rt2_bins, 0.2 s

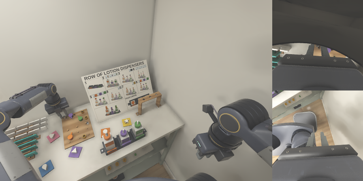R 170 -269 240, 0 0 -100, 0 -100 0, 20. L 594 358 28, 0 0 -100, 38 -92 0, 22. Base. Camera 53 -14 697, 71 -13 -69, -17 -98 0

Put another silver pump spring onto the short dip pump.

0 128 128 128 128 128 128 209 128 128 127 128 128 128 203 128 128 128
